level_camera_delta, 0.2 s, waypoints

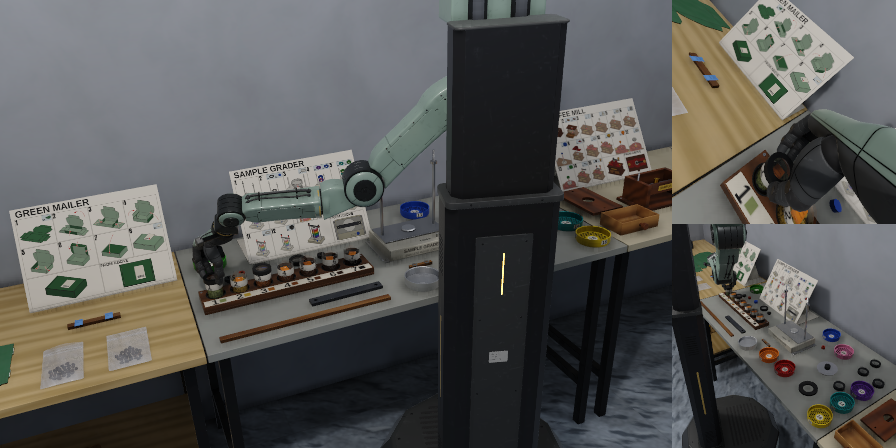R -405 872 1567, 0 100 0, -66 0 75, 45, tips 19 23 148, 30 87 149, 7 87 149, -13 51 68. Base. Camera 957, -3 42 91, 100 6 0

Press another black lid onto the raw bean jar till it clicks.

R499509500500501500485t503536490i498483496m500484495r500499500 B500500500
